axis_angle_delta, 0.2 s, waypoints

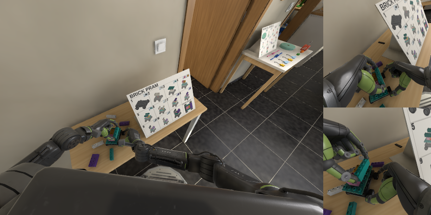R 308 266 786, -3 74 -67, 100 3 -1, 55, tips 21 -2 124, 14 93 125, 6 44 73, -10 41 65, -22 40 59. L 308 293 865, 4 -34 -94, -100 -8 -2, 39, tips 16 -10 124, 14 -82 125, 7 -45 63, -10 -43 56, -22 -42 51. Base. Camera 92 10 1425, 59 6 -80, 11 -99 0

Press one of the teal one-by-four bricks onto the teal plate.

right position: 0.1 0.1 -0.4; rotation: -0.56 -0.78 -0.29 0.5; gripper: 3.9; thumb: -0.6 0.4 0.0; index: 0.0 -0.2 0.0; middle: 0.0 0.0 -0.1; ring: 0.0 0.0 -0.1; little: 0.0 0.0 0.0
left position: 0.1 0.2 -1.3; gripper: 2.4; thumb: -0.1 -1.9 -0.2; index: 0.3 1.9 -0.2; middle: 0.0 0.0 0.0; ring: 0.0 0.0 0.0; little: 0.1 0.0 0.0
base: 0.0 0.0 0.0
